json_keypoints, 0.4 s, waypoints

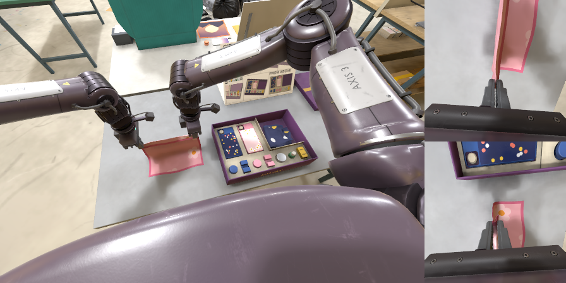R 485 -31 129, -1 0 -100, -100 1 1, 8. L 488 189 129, -1 0 -100, -100 0 1, 3. Base. Head -14 60. Camera 122 -15 692, 48 -12 -87, -24 -97 0
{"right": {"points": [486.0, -31.4, 249.4, 499.0, -31.6, 129.3, 471.0, -31.3, 129.5]}, "left": {"points": [489.0, 189.2, 248.9, 476.8, 189.1, 128.9, 499.4, 189.0, 128.8]}, "base": [0.0, 0.0, 0.000], "head": [-0.246, 1.048]}

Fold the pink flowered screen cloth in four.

{"right": {"points": [507.4, -31.8, 227.3, 516.7, -31.9, 107.2, 496.7, -31.7, 107.4]}, "left": {"points": [510.7, 189.2, 226.2, 500.0, 189.1, 106.2, 520.0, 189.1, 106.1]}, "base": [0.0, -0.1, 0.000]}
